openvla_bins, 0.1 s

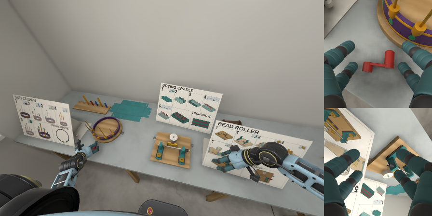R 288 257 568, -35 46 82, -84 24 -49, 50, tips 19 -33 131, 19 33 131, -19 34 131, -19 -33 131. L -468 251 757, -22 -9 97, 96 -21 20, 66, tips 19 41 131, 19 -41 131, -19 -41 131, -19 41 131. Base. Camera 761, 0 -68 -74

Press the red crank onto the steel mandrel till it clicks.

128 128 128 128 128 128 116 128 128 128 128 128 128 128 128 128 128 128 128 127 128 129 128 128 128 150 128 128 128 128 128 128 128 128 128 128 128 128 128 128 128
